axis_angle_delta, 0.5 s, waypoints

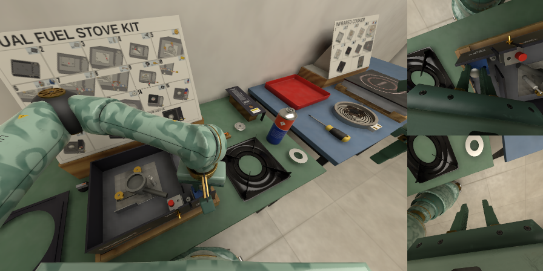R 334 -426 257, 0 -1 -100, 34 -94 1, 32. L 310 5 121, 0 1 -100, 10 100 1, 21. Base. Head 0 50. Camera 153 0 545, 64 0 -76, 0 -100 0

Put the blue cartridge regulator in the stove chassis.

right position: 0.0 0.0 0.0
left position: 0.0 -0.1 -1.2; gripper: 0.0
base: 0.0 0.0 0.0
